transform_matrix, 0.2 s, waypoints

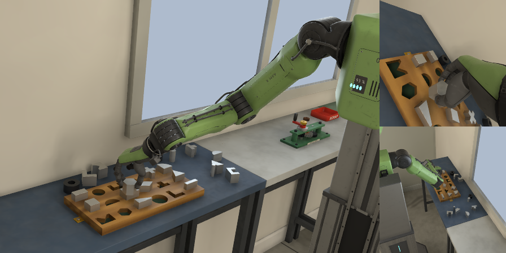R 391 -506 94, -14 -11 -98, 43 -90 4, 30, tips 14 25 124, 24 70 126, 6 70 125, -10 43 56. Camera 1188 458 786, -68 -64 -37, -71 69 12
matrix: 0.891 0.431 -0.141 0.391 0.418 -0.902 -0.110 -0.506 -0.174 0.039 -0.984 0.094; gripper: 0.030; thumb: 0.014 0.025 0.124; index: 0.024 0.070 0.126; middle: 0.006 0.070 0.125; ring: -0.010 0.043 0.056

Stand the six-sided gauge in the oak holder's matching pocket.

matrix: 0.866 0.482 -0.133 0.418 0.469 -0.875 -0.118 -0.483 -0.173 0.040 -0.984 0.095; gripper: 0.016; thumb: 0.017 0.053 0.115; index: 0.022 0.054 0.122; middle: 0.006 0.057 0.120
